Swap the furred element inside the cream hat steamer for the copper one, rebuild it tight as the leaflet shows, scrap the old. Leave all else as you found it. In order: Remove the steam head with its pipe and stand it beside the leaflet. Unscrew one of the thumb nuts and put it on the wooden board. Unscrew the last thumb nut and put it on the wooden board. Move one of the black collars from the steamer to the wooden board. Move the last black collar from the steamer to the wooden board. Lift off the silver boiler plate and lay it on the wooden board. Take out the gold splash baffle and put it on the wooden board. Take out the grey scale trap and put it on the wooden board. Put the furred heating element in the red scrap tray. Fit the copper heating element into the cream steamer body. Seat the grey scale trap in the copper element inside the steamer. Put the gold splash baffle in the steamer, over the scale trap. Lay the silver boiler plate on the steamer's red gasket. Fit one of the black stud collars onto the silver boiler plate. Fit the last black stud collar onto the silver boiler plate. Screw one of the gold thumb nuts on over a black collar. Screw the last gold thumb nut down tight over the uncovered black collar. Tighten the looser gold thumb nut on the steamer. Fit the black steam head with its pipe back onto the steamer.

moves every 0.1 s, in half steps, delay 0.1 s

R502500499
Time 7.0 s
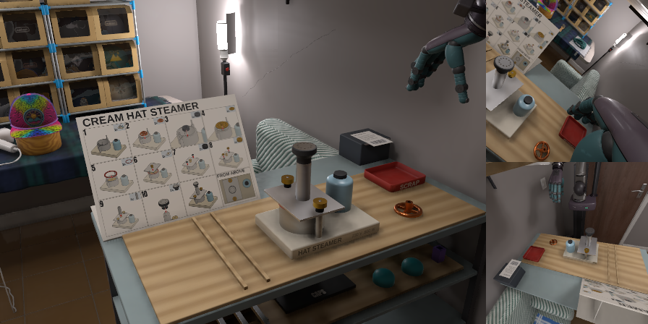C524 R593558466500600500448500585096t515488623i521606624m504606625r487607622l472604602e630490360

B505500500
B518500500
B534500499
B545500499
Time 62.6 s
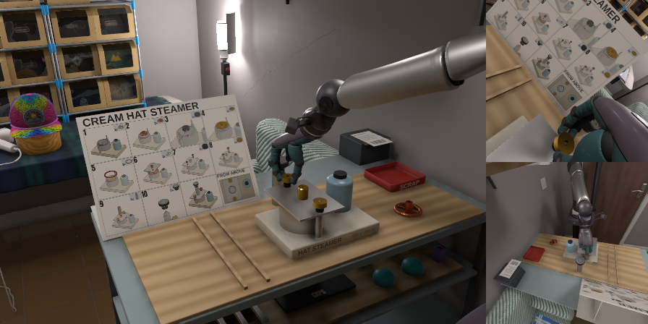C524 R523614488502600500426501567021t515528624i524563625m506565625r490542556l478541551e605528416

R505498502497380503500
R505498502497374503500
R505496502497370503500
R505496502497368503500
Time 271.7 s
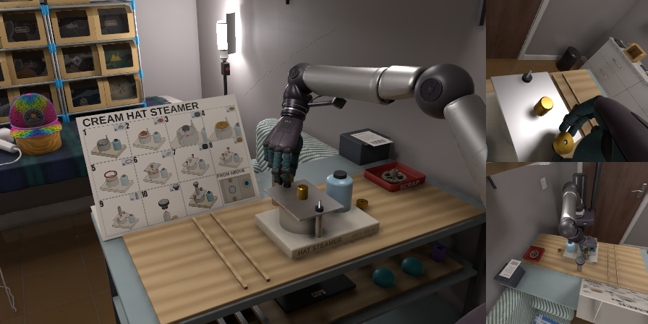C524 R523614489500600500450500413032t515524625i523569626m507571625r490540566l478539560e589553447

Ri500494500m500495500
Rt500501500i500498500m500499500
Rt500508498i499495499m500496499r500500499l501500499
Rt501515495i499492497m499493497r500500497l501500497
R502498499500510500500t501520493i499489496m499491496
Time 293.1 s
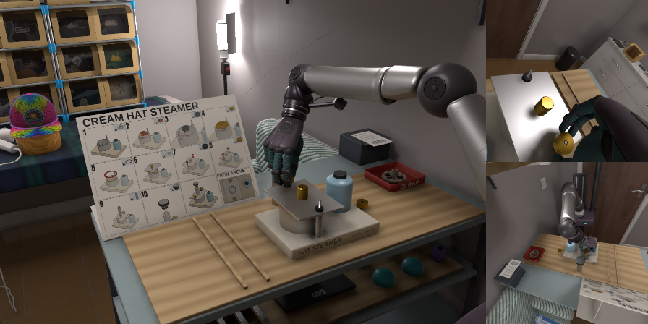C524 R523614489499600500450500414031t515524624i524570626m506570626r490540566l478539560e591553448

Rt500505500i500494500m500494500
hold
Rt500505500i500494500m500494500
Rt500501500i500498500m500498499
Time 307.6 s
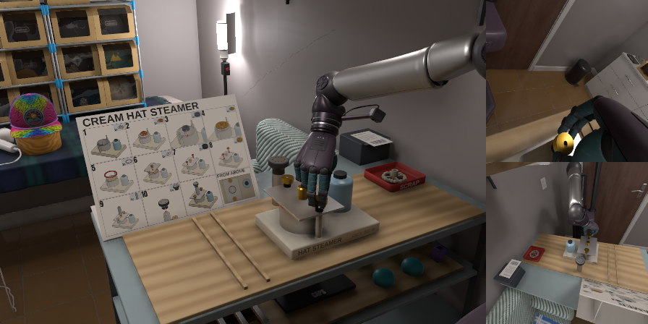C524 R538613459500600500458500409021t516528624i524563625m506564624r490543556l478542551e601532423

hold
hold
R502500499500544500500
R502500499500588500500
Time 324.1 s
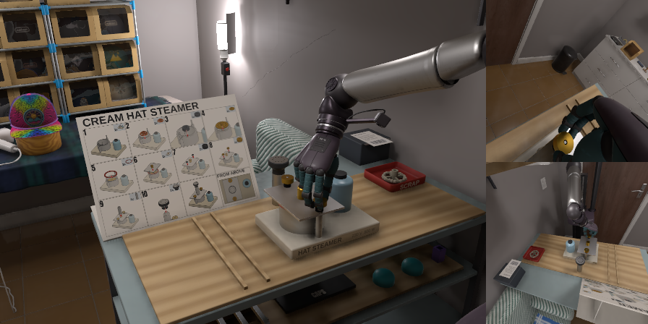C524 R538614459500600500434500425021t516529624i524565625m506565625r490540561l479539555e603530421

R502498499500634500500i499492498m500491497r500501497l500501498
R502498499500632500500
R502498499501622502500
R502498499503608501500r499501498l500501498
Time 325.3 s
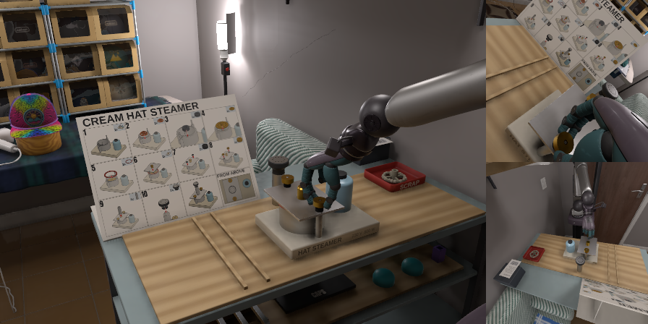C524 R537614459501600500435501576021t515529624i524565625m506566625r490542556l478541551e617522388

R501498502500566500500
R501498502502576499500
R503498501502594499500
R501498502502612499500
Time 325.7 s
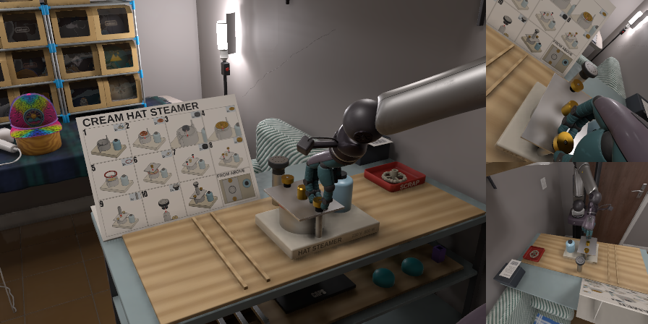C524 R537614459501600499471501596021t515529624i524565625m506566625r490542556l478541551e615522389

R501498502503626501500
R501498502503632501500
R503500501502634499500
R503500501500636500500
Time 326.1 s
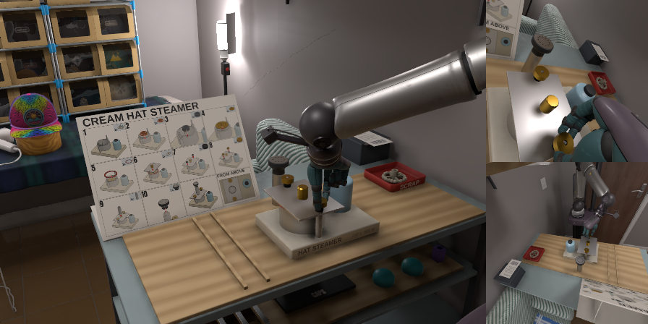C524 R537614459500600500542500591021t515529624i524564625m506566625r490542556l478541551e603524397

R503500501500636500500
R503498501500618500500
R502498499497578499500
hold
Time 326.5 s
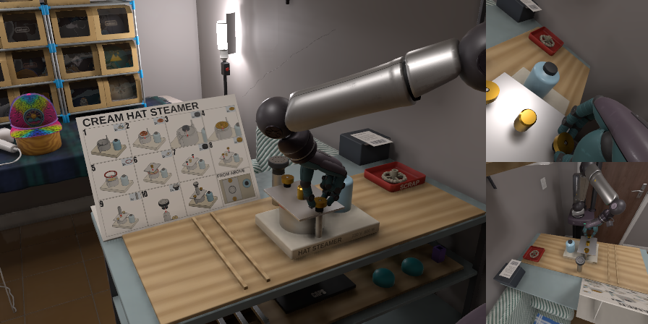C524 R537614459500600501593499538021t514529624i524564625m506566626r490542556l478541551e586530406

R504498498498512501500
hold
hold
Rt502516496i499493498m500491497r500501500
Rt501507499i499497500m500496499
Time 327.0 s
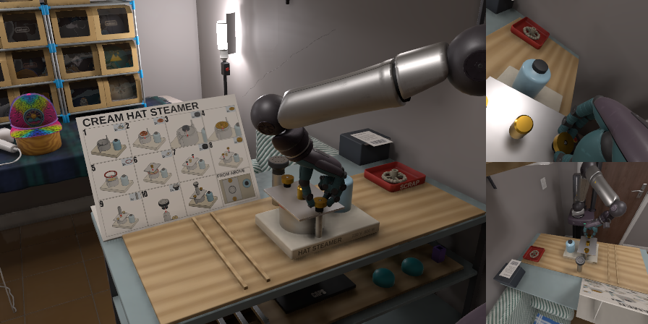C524 R537614459500600500596500529022t515528625i524564625m506566626r490542556l478541551e583532408

Rt500499500i500501500m500501500r500499500
Rt500497500i500503500m500503500r500499500
R502500499t500496500i500504500m500505500
hold
Ri500502500m500502500r500500501l500500501
Rr500499502l500499501
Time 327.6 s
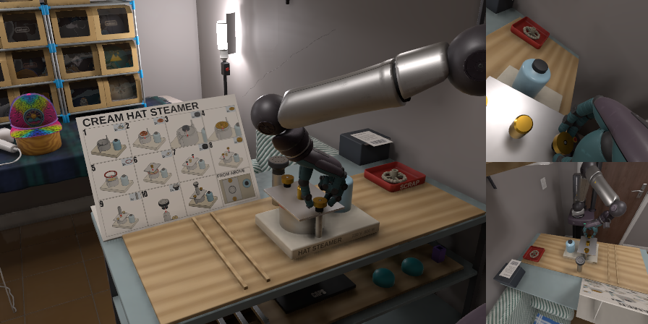C524 R537614459500600500596500529030t514525625i524568626m506570626r490541556l478541551e583532408

R502498499500498500500i500501500r500499506l500498505
R502498499500464500500r500499505l500499504
R504498498500422500500l501498504
R506498498500386500500r500500502l501499504
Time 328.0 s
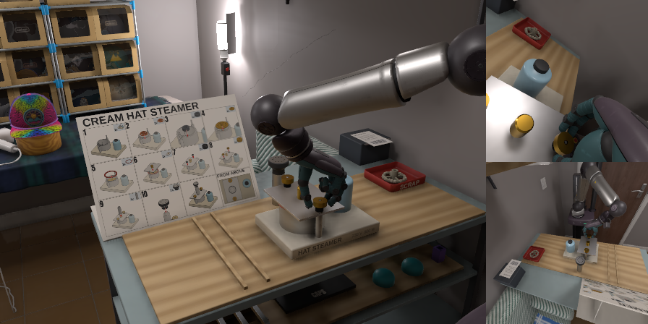C524 R537614459501600500594500533031t514524625i524569625m506571626r490540561l478540555e584531408

R506498498500372500500r500500502l501500504
R504498498501366502500r500500502
R504498498501366502500r500500502
R504498498501368502500r500500502
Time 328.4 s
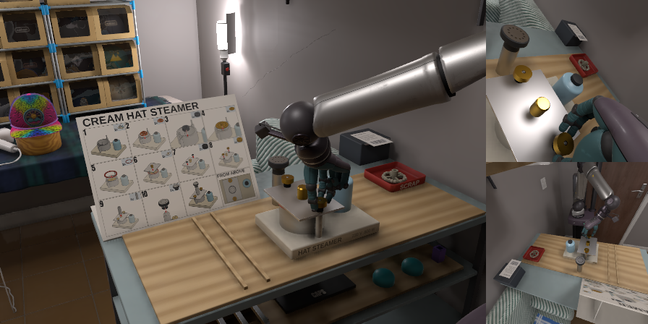C524 R537614459500600499551500586031t514524625i524570626m506571626r490540564l479539559e598525400

R504498498503372501500r500500502
R504498498503386501500
R504496498501406502500
R504496500501424502500
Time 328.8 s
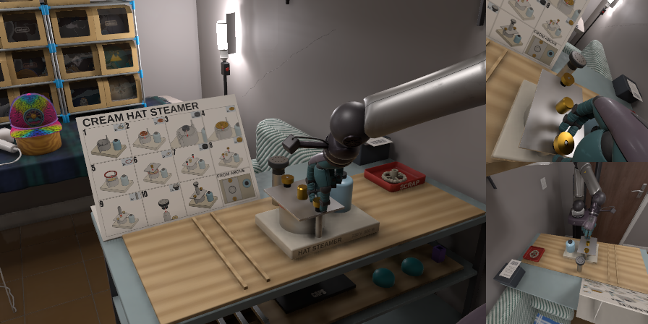C524 R537614459501600499478501598031t514524625i524570626m506571626r490540566l479540559e613522391

R503496501501432502500
R503498503501436502500
R503498503501436502500
R503496503501438502500
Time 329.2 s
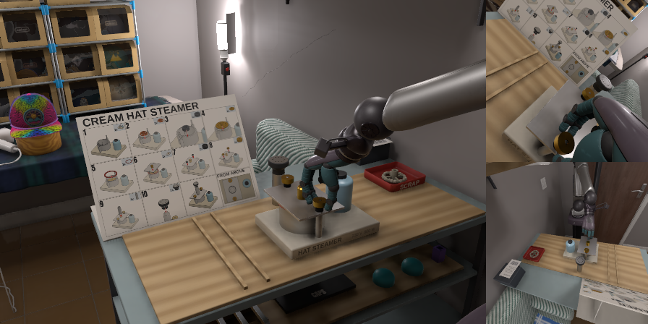C524 R537614459501600499439501579031t514524625i524570626m506571626r490540566l479540560e616522388

R503496501501438502500
R503498501501436502500
R502498499501426502500
R500498500501416502500
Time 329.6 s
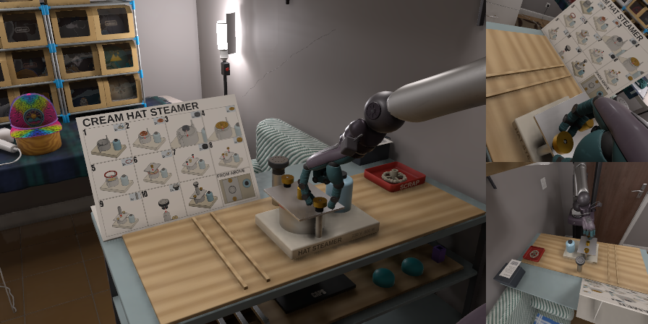C524 R538614459501600500415501552031t514524625i524570626m506571626r490540566l479540560e616522390

R500498500501406502500
R501498502499390503500
R501498502499378503500
R503498501498368501500
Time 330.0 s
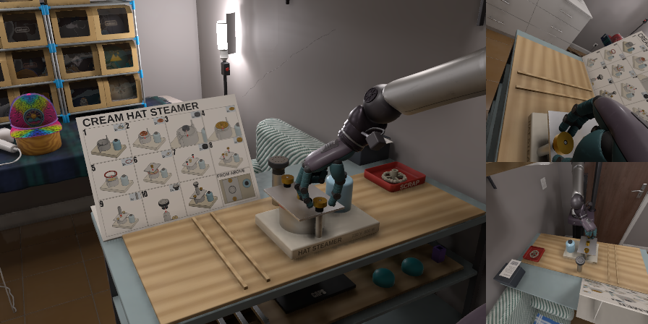C524 R538614459501600501400501501032t514524625i524570626m506571626r490540566l479540559e612523399

R503500501498366501500
R504500500500364500500
R504500500500378500500
R504500500499418498500
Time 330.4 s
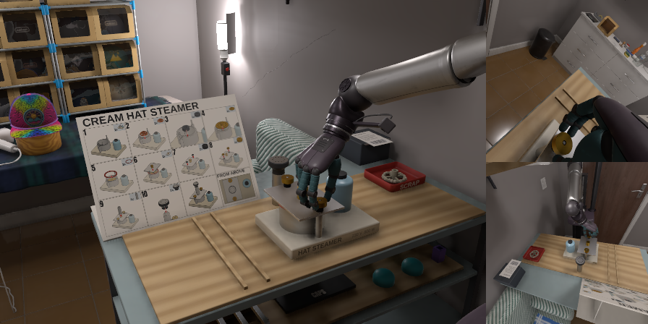C524 R537614459499600501435500424032t514524625i524570626m506571626r490540566l479540560e603530421

hold
R504500498499486498500
hold
hold
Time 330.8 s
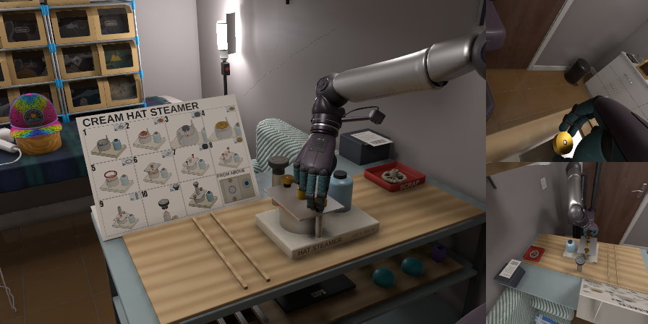C524 R538614459500600500457500410032t514524625i524570626m506571626r490540566l479540560e601532424

Rt501504500i500497500m500496500
Rt501507500i500494500m500494500
Rm500494500
Rt500501500i500494500m500494500
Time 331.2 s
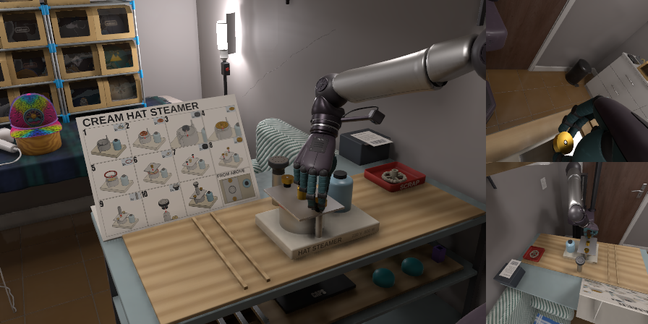C524 R538614459500600500458500409025t515527625i524566626m506567626r490540566l479540560e601532424

Rt500506498i499497499m500496498
Rt501514496i499494498m500494497r500500497l500500498
R503498501500502500500t502521493i498492497m499491495
R502498499500532500500r500500497l501500497
R502498499500574500500i499491497m499490496r500500497
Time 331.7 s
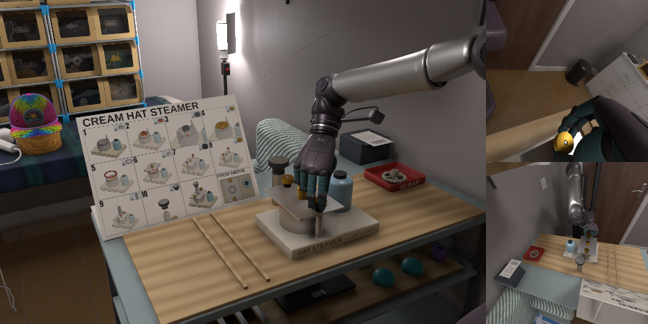C524 R538614459500600500457500410021t515529624i524565625m506566625r490540564l479540558e601532424

R501498497500610500500i499490497r500500497l501501498
R501498497501628502500r500500497l500500498
R502498499501634502500
R502498499503634501500i498492498m500491497r500500497l500500498
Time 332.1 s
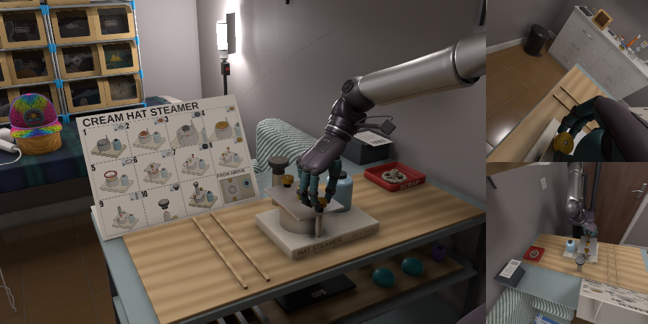C524 R538614459500600500412500452021t515529624i524564625m506565625r490540560l479540555e606527414

R502498499501624502500
R502498499501612502500
R503498501500600500500t501519494r500501498l500501498
R503498501502586499500
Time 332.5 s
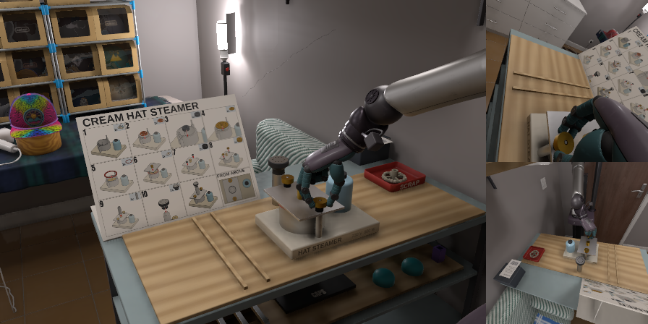C524 R538614459500600500403500522021t515529624i524564625m506565625r490540558l479540553e613522396

R503498501502574499500
R503498501503566501500i499491497r499502499l500501499
R503498501501562502500
R502498499501562502500
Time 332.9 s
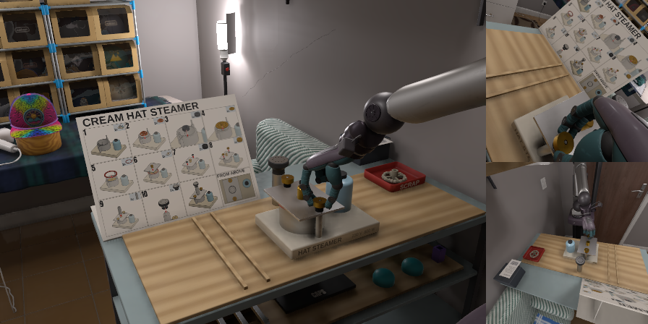C524 R537614459501600500421500562021t515529624i524564625m506566626r490542556l478542551e616522389

R502498499500564500500
R502498499500566500500
R503498501500566500500
R503498501502574499500
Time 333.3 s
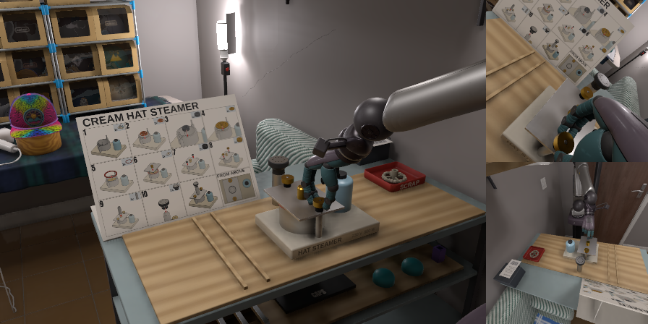C524 R537614459500600499449501586021t514529624i524564625m506566626r490542556l478542551e616522388

R503498501502590499500
R501498502502608499500
R501498502502624499500
R503498501502632499500
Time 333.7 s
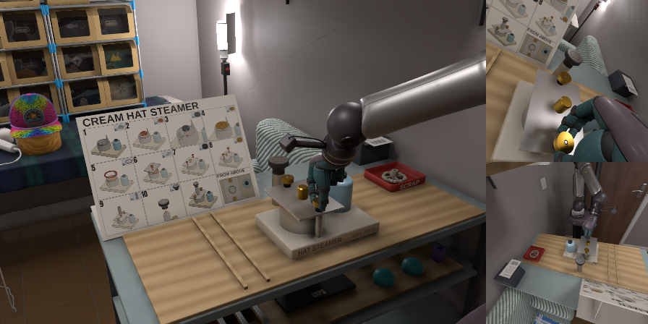C524 R537614459500600500501500600021t514529624i524564625m506566626r490542556l478542551e611522392

R503498501500634500500
R503498501500634500500
R503498501500634500500
R502498499500626500500
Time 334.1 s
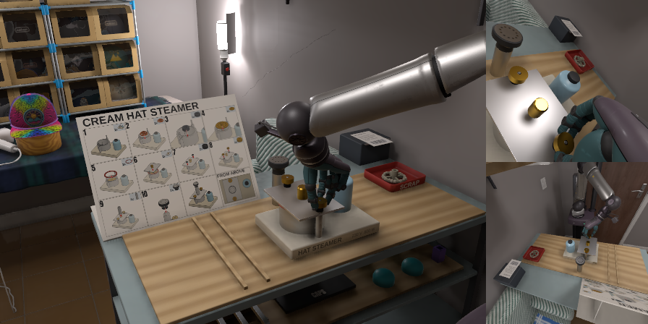C524 R537614459500600500572500570021t514529624i524564625m506566626r490542556l478542551e595526402

R502498499499586498500
R502498499497544499500
R504498498498514501500
hold
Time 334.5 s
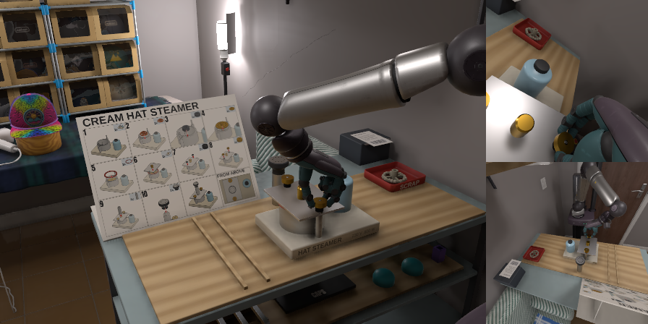C524 R537614459501600500596499529021t514529624i524564625m506566626r490542556l478542551e583532408

Rt504519495m500489496r500501500
Rt504518495m500490496
Rt501509498i499496499m500495498
Rt499500500i500501500m499500500r500499500
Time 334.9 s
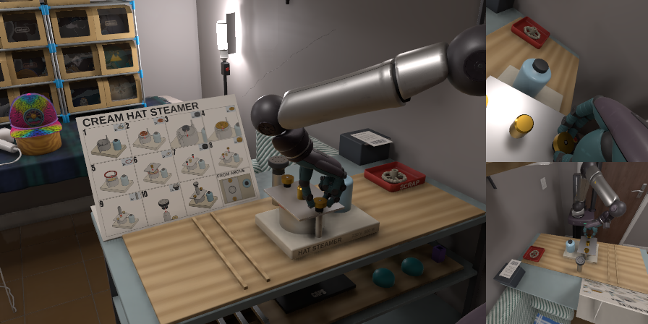C524 R537614459500600500596500529021t515529624i524564625m507566626r490543556l478542551e583532408

Rt499498500i500502500m499503500
R502498499t499496500i500504500m500505500
hold
hold
Rt500499500i500501500m500500499r500498502l500500502
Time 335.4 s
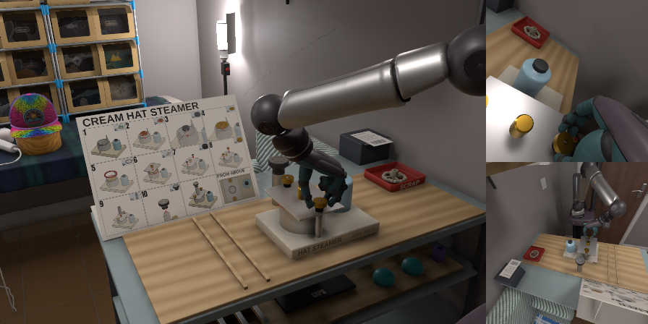C524 R537614459500600500596500529029t514525625i524568625m506570626r490542556l478542551e583532408

Rt501499500i499501500m500499500r500499506l501498505
R504498498500474500500m500499500r500500505l500499503
R504498498500430500500r500500504l501498505
R504498498500392500500r500500502l500499504
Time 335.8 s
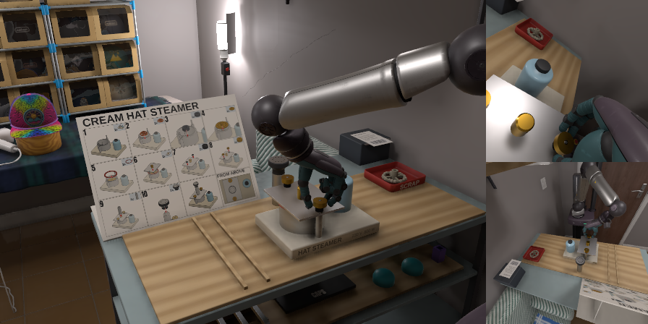C524 R537614459500600500593500536031t515524625i524569625m506570626r490541561l478540555e584532408

R504498498501372502500r500500502l501499503
R504498498501368502500r500500502l500500502
R504498498500366500500r500500502
R506498498502368499500r500500502
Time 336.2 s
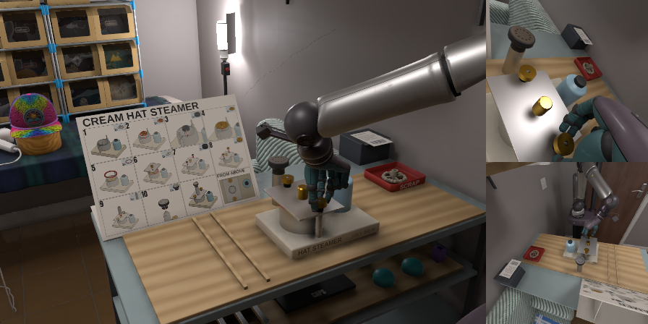C524 R537614459500600499545501589031t515524625i524569625m506570626r490541564l478539559e597525400

R506498498503370501500r500500502
R506496498501382502500
R504496498501402502500
R503496501502420504500
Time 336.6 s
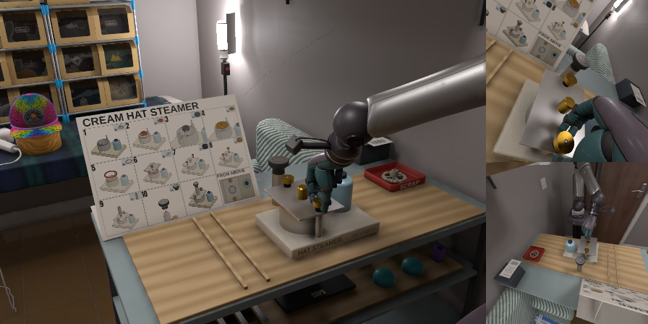C524 R537614459501600499473501596031t515524625i523569625m506570626r490541566l478539559e612522391

R503498501502430504500
R503496503501436502500
R503496503501438502500
R503496503501438502500
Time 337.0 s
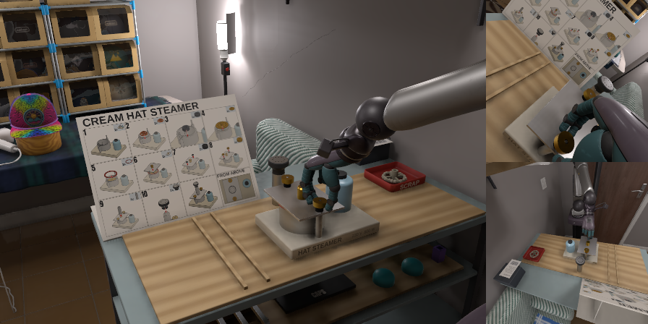C524 R538614459501600499436501577031t515524625i523569625m506570626r490541566l478539559e616522388

R503498503501438502500
R503498501501438502500
R503498501501428502500
R500498500501418502500
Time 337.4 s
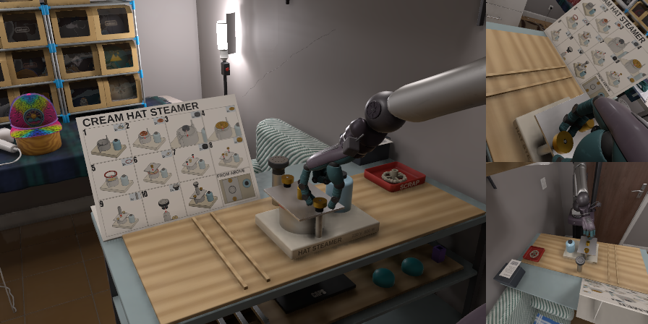C524 R538614459501600500413501550031t515524625i524569625m506570626r490541566l478539559e616522389

R500498500501408502500
R500498500501394502500
R501498502499380503500
R503498501498370501500
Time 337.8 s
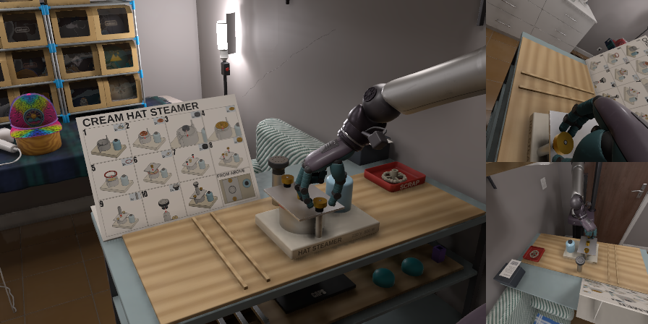C524 R538614459501600501400501496031t515524625i524569625m506570626r490541566l478539559e612523398

R503500501498366501500
R504500500500364500500
R504500500500372500500
R504500500499408498500
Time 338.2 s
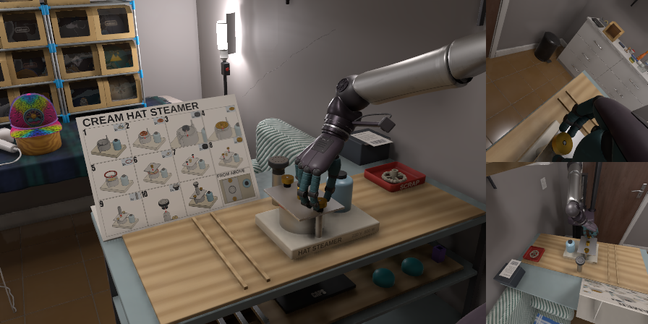C524 R537614459499600501439500421031t515524625i524569625m506570626r490541566l478539559e603530420

hold
hold
hold
hold
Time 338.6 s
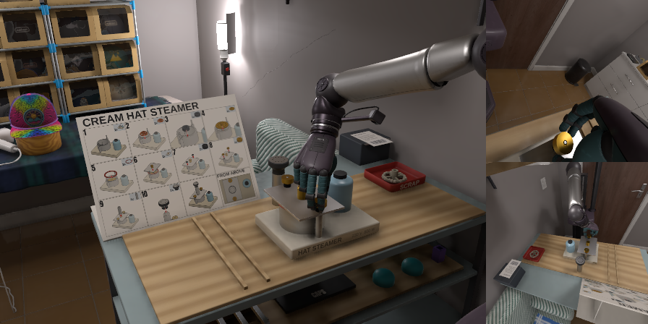C524 R538614459500600500457500410031t515524625i524569625m506570626r490541566l478539559e601532424

hold
Rt500506500i500496500m500494500
hold
Ri500496500m500494500
Rt500500499i500495500m500499499
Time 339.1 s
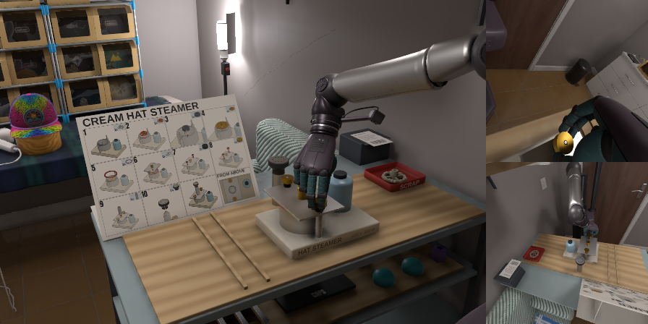C524 R538614459500600500457500410024t515527625i524566626m506566626r490541566l478539559e601532424

Rt500505499i500499500m500497499
Rt501512497i499496499m500494498r500500498l501500498
Rt502518495i499494498m500491497r500500497
Rt501514496i499494498m500492497l501500497
R502498499500524500500r500500497
R502498499500566500500m499491497r500500497l501500498
R502498499501604502500l500500498
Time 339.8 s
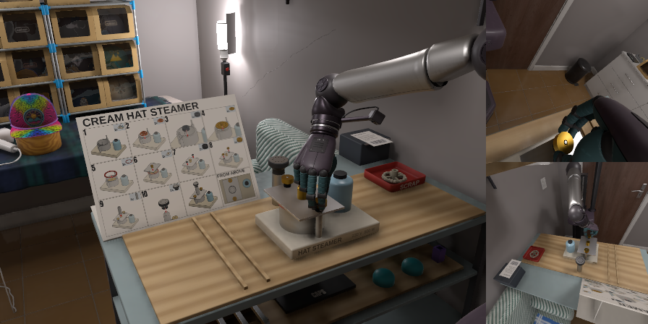C524 R538614459500600500455500411022t515529624i524565625m507566626r490540563l479540556e601532424

R502498499501624502500m499492497r500500497l500500498
R502498499501632502500
R502498499500634500500r500501497l500501498
R502498499501628502500
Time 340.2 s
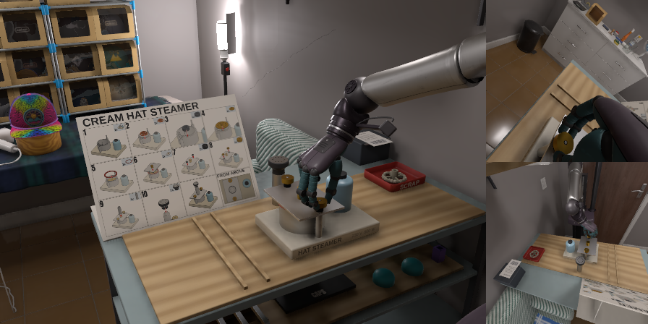C524 R538614459500600500409500458022t515529624i524565625m506565626r490540560l479540554e608525410

R502498499501614502500
R503498501503602501500r500501498l500501498
R503498501502588499500
R503498501503576501500
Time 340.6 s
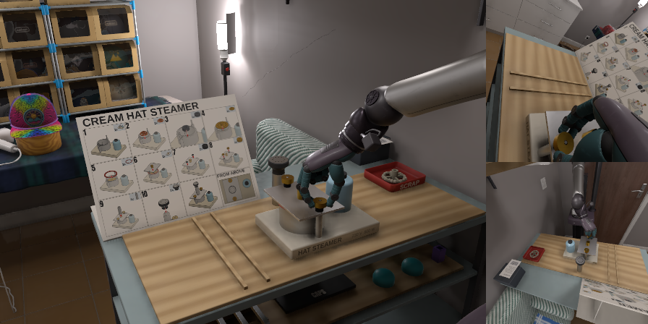C524 R538614459501600500404501526022t515529624i524565625m506566625r490541558l478541552e614522394

R503498501501568502500t500513497r499501499
R502498499501564502500
R502498499500562500500
R502498499500562500500r500501500
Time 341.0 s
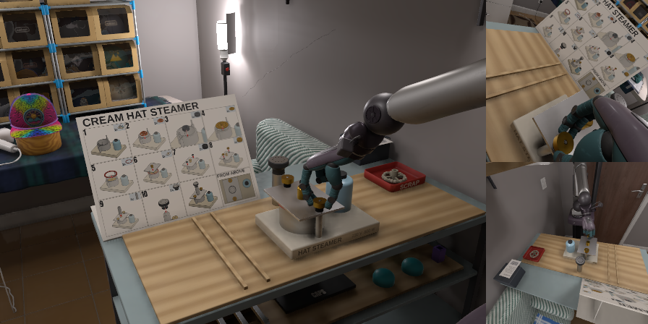C524 R537614459500600500423500564022t515529624i524565625m506566626r490542556l478541551e616522388

R501498502500564500500
R501498502500566500500
R503500501502572499500t501514496i499493498m500491497
R503498501503588501500t501513496i499494498
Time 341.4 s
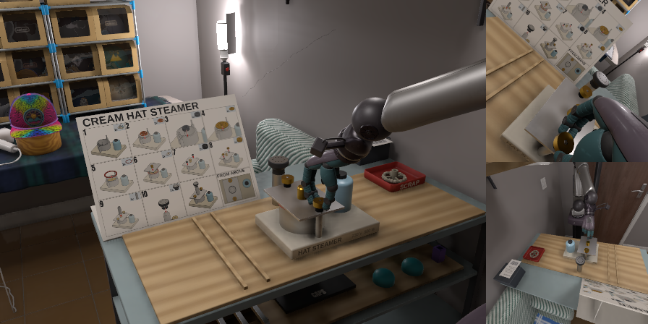C524 R537614459501600499452501588022t514529624i524565625m506566626r490543556l478541551e616522389

R503498501503606501500
R501498502503620501500t501514496i499493498
R501498502502628499500i499494498
R503498501502634499500t501516496i499493499m500491497
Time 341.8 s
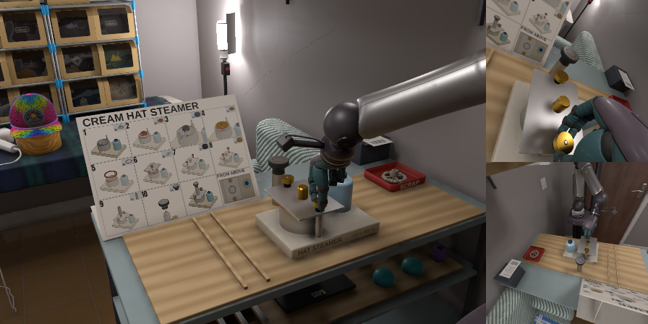C524 R537614459500600500507500600022t515529624i524565625m506566626r490543556l478541551e608523394

R503498501500636500500t502518495i499493498m500490496
R503498501500636500500t502519494
R503498501499630498500i499493498m499489496
R502498499499594498500t503519494
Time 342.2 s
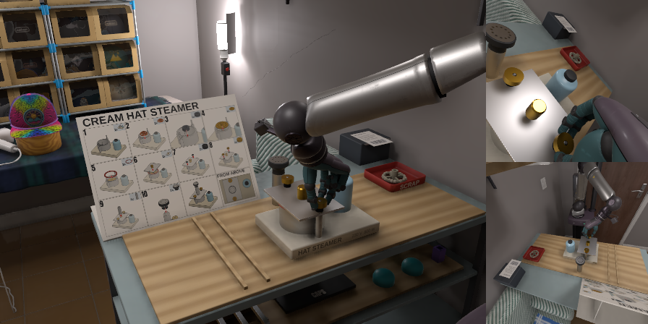C524 R537614459500600500576500565021t514529624i524564625m507566626r490543556l478541551e591528403

hold
R504498498498518501500
Rt502513497i499495499m500491497
hold
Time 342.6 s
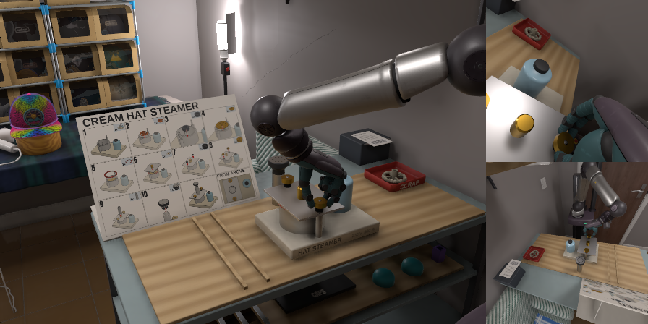C524 R537614459501600500596499529021t514529624i524564625m506566626r490543556l478541551e583532408

Rm500492497
Rt501507498i499497499m500495498
Rt500501500i500499500m500499500
Rt500498500i500502500m500502500
Rt500497500i500504500m500504500
Rt500497500i500505500m500504500
